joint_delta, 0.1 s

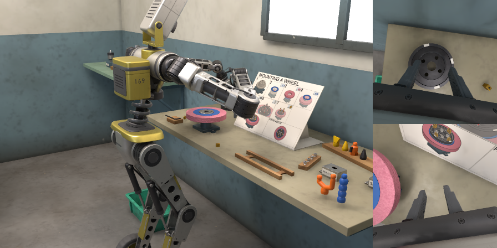R joints 48 58 -51 127 -111 88 22, 387 -195 103, 20 18 -96, 60 -80 -2, 36. L joints 77 32 -84 62 -111 60 26, 657 227 71, 45 -6 -89, -13 -99 0, 58. Torso joints 415. Base. Camera -749 -1562 619, 50 81 -30, 85 -52 0

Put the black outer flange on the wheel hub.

L498487502469506490470524
